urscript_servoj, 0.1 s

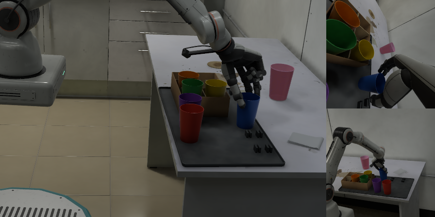R joints 8 38 92 59 32 -142, 794 -20 106, 39 -23 -89, 50 86 0, 83, tips 21 14 177, 34 119 178, 9 119 178, -14 57 94, -30 55 85. Torso joints 472. Camera 452 -1637 739, 4 92 -39, 100 -2 6
servoj([0.1481, 0.6675, 1.6093, 1.0362, 0.5561, -2.4726])
rq_move(99)
set_thumb([0.021, 0.014, 0.177])
set_index([0.034, 0.119, 0.178])
set_middle([0.009, 0.119, 0.178])
set_ring([-0.014, 0.057, 0.094])
set_little([-0.030, 0.055, 0.085])
set_torso([0.472])

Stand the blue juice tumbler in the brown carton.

rq_move(133)
set_thumb([0.021, 0.025, 0.177])
set_index([0.034, 0.108, 0.178])
set_middle([0.009, 0.108, 0.178])
